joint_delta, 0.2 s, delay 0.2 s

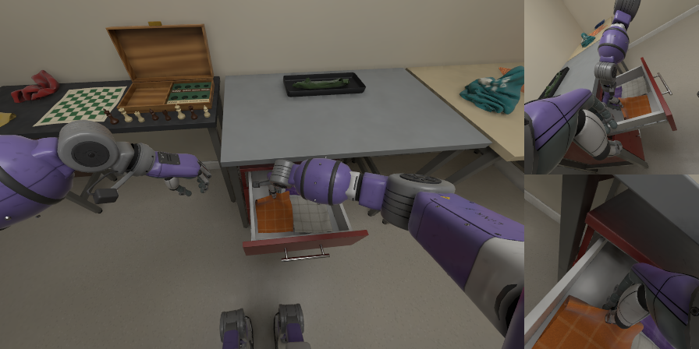R joints 78 26 -86 79 32 -59 68, 510 -79 633, -24 0 -97, 97 0 -24, 0, tips 10 36 125, 22 48 125, 5 53 126, -13 48 122. L joints 82 66 -66 123 85 -53 -21, 415 149 862, 0 0 -100, -34 94 0, 21, tips 15 -29 124, 21 -65 125, 4 -64 125, -13 -65 122. Torso joints 392. Base. Head -5 55. Camera 171 -6 1261, 57 -5 -82, -9 -100 0

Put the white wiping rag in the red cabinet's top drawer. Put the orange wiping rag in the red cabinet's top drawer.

R502501484496480522524500t509533485i497483492m500490494r500500500 L501500501501501499501501t500500500m500500500r500500500 T499 B500500500
